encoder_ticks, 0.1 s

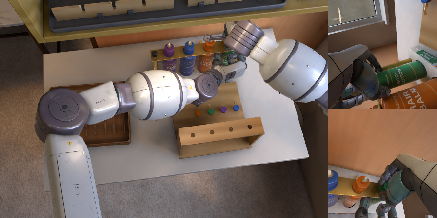R joints 91 43 -66 99 41 -86 68, 831 -219 217, 1 0 -100, 94 -33 1, 20, tips 15 42 152, 30 75 152, 7 91 154. L joints 112 14 -116 93 -11 -31 35, 817 -230 166, 92 -13 -38, 15 99 0, 29, tips 22 -25 154, 22 -92 155, 9 -56 79. Torso joints 481. Base. Camera 263 77 1195, 33 -4 -94, -13 -99 0
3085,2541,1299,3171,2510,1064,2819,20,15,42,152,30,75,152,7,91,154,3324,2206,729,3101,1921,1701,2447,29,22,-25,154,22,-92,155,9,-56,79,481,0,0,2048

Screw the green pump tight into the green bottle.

3084,2539,1298,3166,2511,1061,2823,19,17,43,152,30,75,152,7,92,154,3325,2204,728,3100,1926,1693,2447,28,23,-26,153,23,-92,155,9,-56,79,480,0,0,2048
